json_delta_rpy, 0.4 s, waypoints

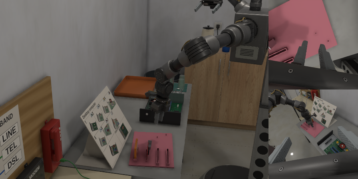R 331 26 668, 26 83 -50, 95 -30 -1, 110. L 416 514 131, 14 -9 -99, -29 -96 4, 28. Base. Camera -127 1975 893, 40 -85 -35, -90 -43 1

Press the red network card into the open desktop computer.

{"right": {"position": {"x": 0.3, "y": -1.1, "z": -0.3}}, "left": {"position": {"x": -18.2, "y": 103.1, "z": -2.7}, "rotation": {"roll": 0.3, "pitch": -7.2, "yaw": -31.7}, "grip": 0.28}, "base": {"forward": 0.1, "left": 0.0, "turn_left": 0.0}}
